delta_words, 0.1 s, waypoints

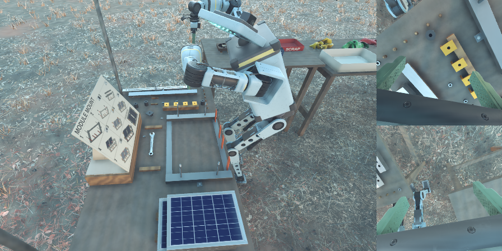R 40 550 1530, 0 100 0, 5 0 100, 110. L 41 683 1119, 9 99 -8, -68 0 -73, 110. Base. Camera 1643, 0 69 73, 100 0 0

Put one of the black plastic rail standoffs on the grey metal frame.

R right 0 L right 3 down 5 tipaway 0
